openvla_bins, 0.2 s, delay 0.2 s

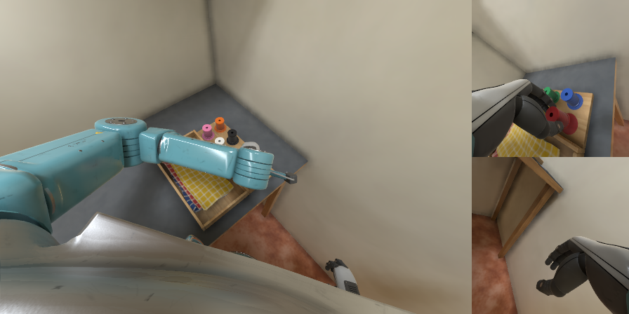R 296 380 591, 3 45 89, 28 -86 42, 34, tips 15 22 125, 21 71 125, 4 71 126. L 43 34 572, 0 53 85, 4 85 -53, 27, tips 16 -25 124, 21 -67 125, 4 -67 125. Base. Camera 1365, 0 -53 -85

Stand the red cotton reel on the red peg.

128 128 128 128 128 128 91 128 128 128 128 128 128 128 128 128 128 131 132 128 128 128 33 128 128 128 128 128 128 128 128 128 128 128 128
